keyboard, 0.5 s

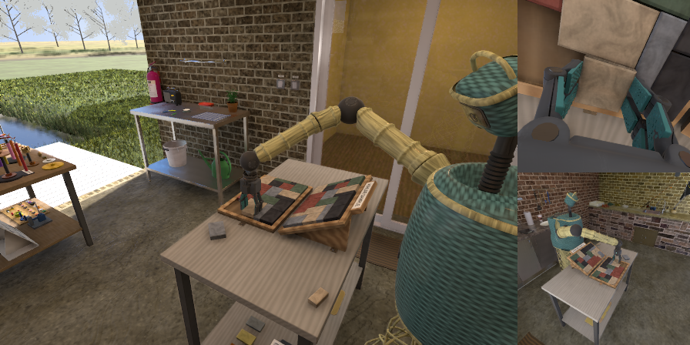R -45 703 1102, 0 100 0, 85 0 -52, 65. Base. Camera 756, -1 43 90, 100 1 0

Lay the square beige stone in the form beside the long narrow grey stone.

> a1 f3 z15
